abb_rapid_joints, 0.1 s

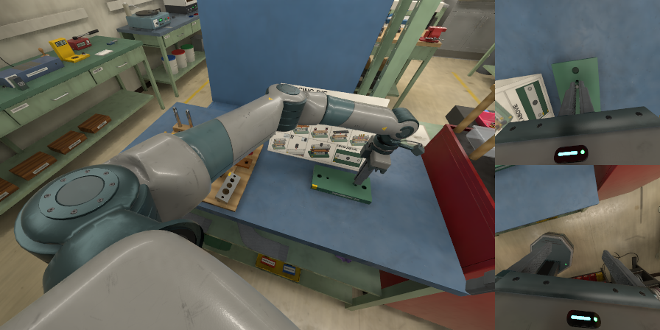R joints 67 54 -49 134 -85 115 -104, 439 -284 233, 0 0 -100, 0 -100 0, 128. L joints 82 10 -94 62 -94 81 -14, 724 31 59, 0 0 -100, -92 -38 0, 9. Torso joints 739. Base. Head 42 48. Camera 115 51 642, 49 45 -75, 67 -74 0
T_ROB_R: MoveAbsJ [67.1,53.5,-48.9,133.6,-84.6,115.3,-103.6], vmax, fine, tool0;
T_ROB_R: g_MoveTo 128.0;
T_ROB_L: MoveAbsJ [82.1,9.6,-94.3,62.1,-94.4,81.4,-14.3], vmax, fine, tool0;
T_ROB_L: g_MoveTo 8.5;
Set_torso [738.9];
Set_base [0.0,0.0,0.0];
Set_head [42.1,48.4];

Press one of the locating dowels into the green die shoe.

T_ROB_L: MoveAbsJ [82.0,9.6,-94.3,62.1,-94.5,81.2,-14.3], vmax, fine, tool0;
T_ROB_L: g_MoveTo 0.0;
Set_base [0.0,0.1,0.0];
